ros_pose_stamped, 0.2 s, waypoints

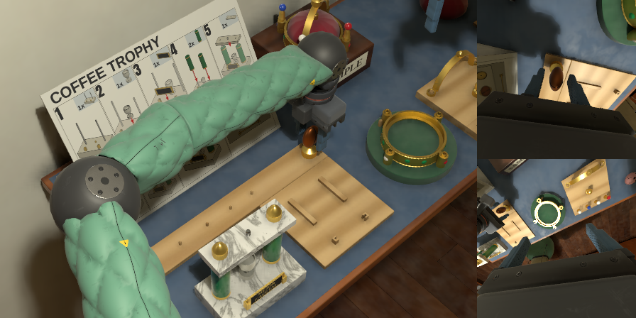R 743 -494 1096, 0 0 -100, 0 -100 0, 110. L 792 -249 846, 0 0 -100, -97 -26 0, 45. Camera 17 292 1935, 56 -28 -78, -44 -90 0
right_pose: {position: {x: 0.7428, y: -0.4938, z: 1.0961}, orientation: {x: -1.000, y: 0.000, z: 0.001, w: 0.000}}
right_gripper: {position: 0.1100}
left_pose: {position: {x: 0.7918, y: -0.2490, z: 0.8461}, orientation: {x: -0.794, y: 0.608, z: -0.002, w: 0.000}}
left_gripper: {position: 0.0453}

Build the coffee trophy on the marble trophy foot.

right_pose: {position: {x: 0.7428, y: -0.4938, z: 1.0960}, orientation: {x: -1.000, y: 0.000, z: 0.001, w: 0.000}}
left_pose: {position: {x: 0.7920, y: -0.2495, z: 0.8454}, orientation: {x: -0.794, y: 0.608, z: -0.001, w: 0.000}}
left_gripper: {position: 0.0053}
